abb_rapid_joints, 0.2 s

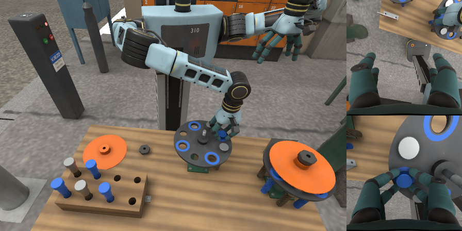R joints 103 -4 -112 77 -72 72 -6, 440 86 914, 0 0 -100, -15 -99 0, 18, tips 19 -16 130, 19 17 130, -19 17 130, -19 -17 130. L joints 128 71 -88 121 -58 114 -33, 329 273 1162, 0 0 -100, 0 -100 0, 112, tips 19 66 131, 19 -66 131, -19 -66 131, -19 66 131. Torso joints 684. Base. Camera 845 -198 1441, -70 15 -69, 19 98 2
T_ROB_R: MoveAbsJ [102.7,-3.9,-111.6,76.7,-71.8,71.6,-5.9], vmax, fine, tool0;
T_ROB_R: g_MoveTo 17.5;
T_ROB_R: Set_thumb [18.8,-16.5,130.1];
T_ROB_R: Set_index [18.6,17.3,130.1];
T_ROB_R: Set_middle [-18.6,16.8,130.1];
T_ROB_R: Set_ring [-18.6,-17.0,130.2];
T_ROB_L: MoveAbsJ [127.7,71.3,-88.1,121.4,-58.0,114.4,-32.5], vmax, fine, tool0;
T_ROB_L: g_MoveTo 111.7;
T_ROB_L: Set_thumb [18.6,66.1,131.0];
T_ROB_L: Set_index [18.6,-66.1,131.1];
T_ROB_L: Set_middle [-18.6,-66.1,131.1];
T_ROB_L: Set_ring [-18.6,66.1,131.0];
Set_torso [684.4];
Set_base [0.0,0.0,0.0];

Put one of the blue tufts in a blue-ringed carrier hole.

T_ROB_R: g_MoveTo 31.5;
T_ROB_R: Set_thumb [18.2,-24.5,131.1];
T_ROB_R: Set_index [18.6,23.3,131.1];
T_ROB_R: Set_middle [-18.6,24.3,131.1];
T_ROB_R: Set_ring [-18.6,-24.6,131.1];
Set_base [0.2,-0.1,0.0];
